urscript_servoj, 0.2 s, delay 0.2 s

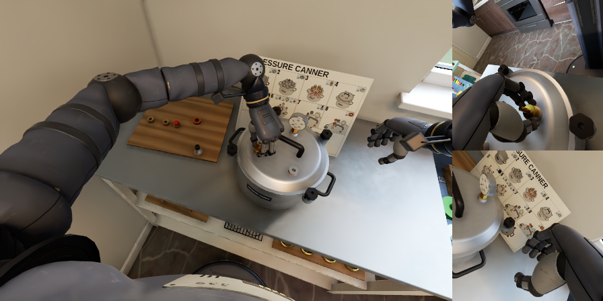R joints 14 42 0 123 47 -90 9, 482 -300 277, 0 0 -100, 96 27 0, 34, tips 16 22 124, 21 71 125, 4 72 125, -13 72 121, -28 74 109. L joints 73 14 -86 69 112 -82 -89, 485 -9 200, 0 0 -100, 76 65 0, 16, tips 17 -30 124, 25 -62 125, 5 -61 124, -10 -43 56, -22 -42 51. Torso joints 890. Base. Head 12 57. Camera 119 15 729, 54 11 -84, 20 -98 0
servoj([0.2494, 0.7302, -0.0080, 2.1454, 0.8145, -1.5733, 0.1627]) # right
rq_move(164) # right
set_thumb([0.016, 0.022, 0.124]) # right
set_index([0.021, 0.071, 0.125]) # right
set_middle([0.004, 0.072, 0.125]) # right
set_ring([-0.013, 0.072, 0.121]) # right
set_little([-0.028, 0.074, 0.109]) # right
servoj([1.2692, 0.2484, -1.5024, 1.1973, 1.9499, -1.4261, -1.5601]) # left
rq_move(211) # left
set_thumb([0.017, -0.030, 0.124]) # left
set_index([0.025, -0.062, 0.125]) # left
set_middle([0.005, -0.061, 0.124]) # left
set_ring([-0.010, -0.043, 0.056]) # left
set_little([-0.022, -0.042, 0.051]) # left
set_torso([0.890])
set_base([0.000, 0.000, 0.0000])
set_head([0.2008, 0.9912])

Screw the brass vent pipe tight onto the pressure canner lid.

servoj([0.2489, 0.7304, -0.0074, 2.1443, 0.8150, -1.5724, 0.1616]) # right
set_thumb([0.015, 0.022, 0.124]) # right
set_index([0.022, 0.072, 0.125]) # right
servoj([1.2710, 0.2444, -1.5023, 1.1946, 1.9494, -1.4243, -1.5574]) # left
rq_move(201) # left
set_thumb([0.016, -0.028, 0.124]) # left
set_index([0.024, -0.065, 0.125]) # left
set_middle([0.005, -0.064, 0.125]) # left
set_ring([-0.011, -0.042, 0.056]) # left
set_little([-0.021, -0.041, 0.052]) # left
set_base([0.000, 0.000, 0.0004])
